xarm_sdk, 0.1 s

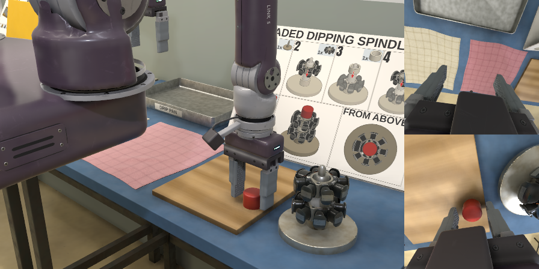R 359 -191 33, -1 0 -100, -2 -100 0, 56. L 517 257 220, 0 0 -100, 0 -100 0, 94. Base. Camera -246 -645 466, 67 64 -38, 68 -73 -2
right.set_servo_cartesian([358.9, -190.9, 33.1, -179.8, 0.5, -1.1])
right.set_gripper_position(506)
left.set_servo_cartesian([517.3, 256.9, 220.4, 180.0, 0.1, 0.0])
left.set_gripper_position(850)
base.move(0.0, 0.0, 0.0)

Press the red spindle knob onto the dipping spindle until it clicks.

right.set_servo_cartesian([359.3, -190.8, 33.7, -179.8, 0.4, -1.1])
left.set_servo_cartesian([517.2, 256.9, 220.7, 180.0, 0.0, 0.0])
base.move(0.1, 0.1, 0.0)
